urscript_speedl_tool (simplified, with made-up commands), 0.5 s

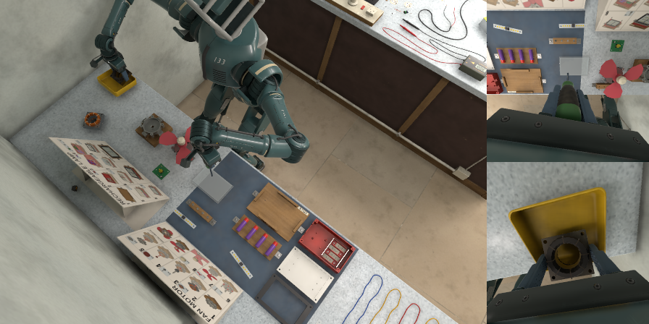R -596 1366 1058, 0 100 0, -76 0 65, 78. L -123 1101 480, 1 100 0, -60 1 80, 29. Base. Camera 1422, 0 92 40, 100 0 0

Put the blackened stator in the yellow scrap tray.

right: speedl(in_tool([-0.001, 0.000, 0.030, 0.00, 0.01, 0.01]), a=5)
right: rq_move(98)
left: speedl(in_tool([0.000, 0.000, 0.000, 0.00, 0.00, 0.00]), a=5)
left: rq_move(253)
set_base([0.000, 0.000, 0.000])
